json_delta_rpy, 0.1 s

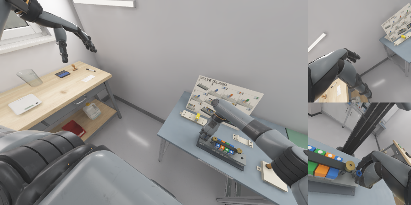R 543 -101 75, 1 0 -100, -94 33 0, 18, tips 16 30 123, 25 66 124, 6 63 123, -13 41 64. L 331 510 552, 0 0 -100, -100 0 0, 96, tips 17 13 122, 29 -106 123, 6 -107 125, -18 -107 121. Base. Camera 120 42 720, 58 35 -74, 51 -86 0

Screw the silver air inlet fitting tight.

{"right": {"position": {"x": 0.0, "y": 0.2, "z": 0.6}, "rotation": {"roll": -0.1, "pitch": 0.0, "yaw": 11.4}, "grip": 0.20}}
